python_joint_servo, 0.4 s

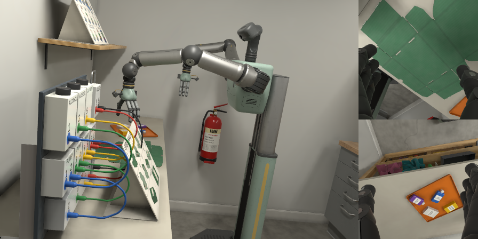R joints 11 121 -13 123 -68 28 36, 362 -470 1148, 2 7 -100, 7 99 7, 126, tips 0 -75 145, 23 74 147, 0 74 147, -23 74 147. L joints 108 5 -136 47 -68 43 -95, 701 176 1082, -1 0 -100, 67 -74 0, 116, tips 0 68 145, 23 -66 147, 0 -66 147, -23 -66 147. Torso joints 828. Base. Camera 579 1816 1451, -9 -97 -21, -99 6 13
right.servo_j([0.184, 2.112, -0.231, 2.139, -1.185, 0.481, 0.626])
right.gripper.move(0.126)
right.move_thumb(0.000, -0.075, 0.145)
right.move_index(0.023, 0.074, 0.147)
right.move_middle(0.000, 0.074, 0.147)
right.move_ring(-0.023, 0.074, 0.147)
left.servo_j([1.886, 0.093, -2.373, 0.819, -1.189, 0.753, -1.663])
left.gripper.move(0.116)
left.move_thumb(0.000, 0.068, 0.145)
left.move_index(0.023, -0.066, 0.147)
left.move_middle(0.000, -0.066, 0.147)
left.move_ring(-0.023, -0.066, 0.147)
torso.move(0.828)
base.move(0.000, 0.000, 0.000)

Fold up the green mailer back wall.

right.servo_j([0.299, 1.956, -0.348, 2.088, -1.197, 0.463, 0.685])
left.servo_j([1.884, 0.093, -2.374, 0.818, -1.187, 0.752, -1.663])
left.gripper.move(0.117)
left.move_index(0.023, -0.066, 0.146)
left.move_middle(0.000, -0.066, 0.146)
left.move_ring(-0.023, -0.066, 0.146)
torso.move(0.830)
